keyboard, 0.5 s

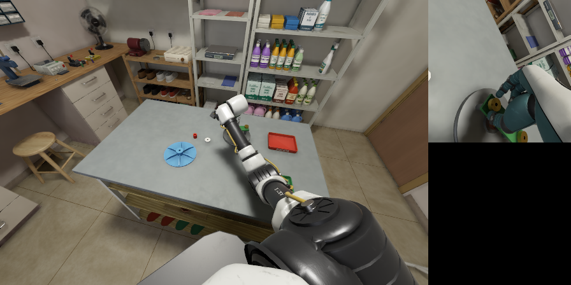R 90 538 638, 17 99 5, -27 0 96, 15, tips 16 26 124, 16 68 125, 6 44 67, -10 42 58, -22 40 54. Base. Head -33 45. Camera 1460, 1 73 69, 100 -1 0

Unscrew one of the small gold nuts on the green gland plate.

> a1 e47 l5 thumb -1 -1 0 index 0 1 0 middle 0 0 3 ring 0 -2 4 little 1 -2 2
